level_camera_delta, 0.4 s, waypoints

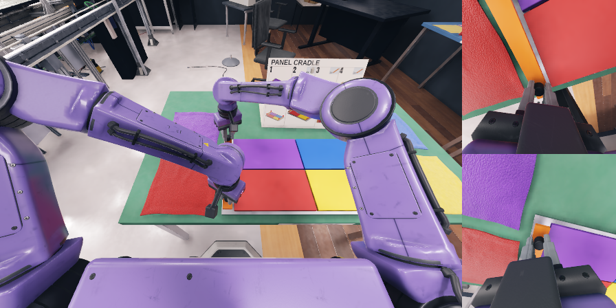R -13 486 439, -1 100 0, 91 1 42, 21. L -12 493 179, 0 100 0, 84 0 -54, 20. Base. Head 0 54. Camera 561, 0 81 58, 100 0 0

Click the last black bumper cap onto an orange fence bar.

R500507499501500499490 L499499499501500500480 B500500500 E504499
